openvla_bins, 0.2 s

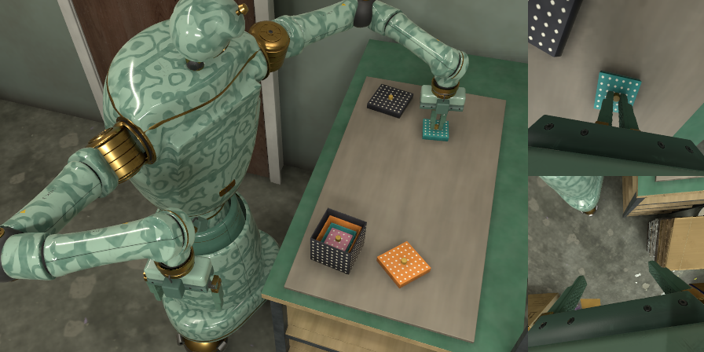R -144 234 1057, 7 66 74, 98 11 -19, 110. L 483 -143 1542, 8 67 74, 98 10 -19, 11. Camera 1121, -7 -67 -74

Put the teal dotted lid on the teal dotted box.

128 128 128 128 128 128 255 126 121 120 128 128 128 16
